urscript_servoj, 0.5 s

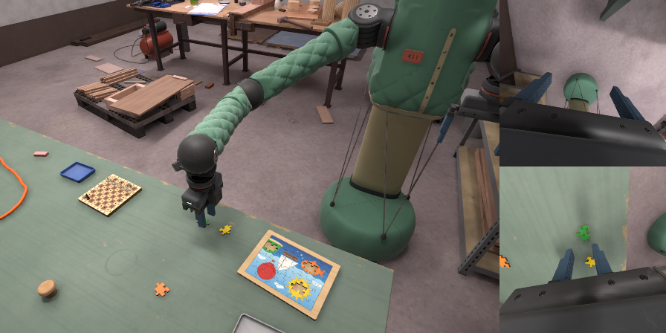R joints 65 36 -48 66 60 -103 107, 975 -418 43, 0 0 -100, -100 -2 0, 35. L joints 82 42 -67 122 94 -108 79, 630 122 236, 0 0 -100, 0 -100 0, 110. Torso joints 605. Camera 1383 -84 637, -69 -35 -63, -45 89 0
servoj([1.1276, 0.6361, -0.8452, 1.1516, 1.0465, -1.7972, 1.8758]) # right
rq_move(175) # right
servoj([1.4296, 0.7349, -1.1615, 2.1269, 1.6388, -1.8919, 1.3814]) # left
rq_move(0) # left
set_torso([0.605])

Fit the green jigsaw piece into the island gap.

servoj([1.1120, 0.6641, -0.8526, 1.1425, 1.0557, -1.7675, 1.8326]) # right
servoj([1.4305, 0.7342, -1.1612, 2.1258, 1.6399, -1.8929, 1.3811]) # left
set_torso([0.604])
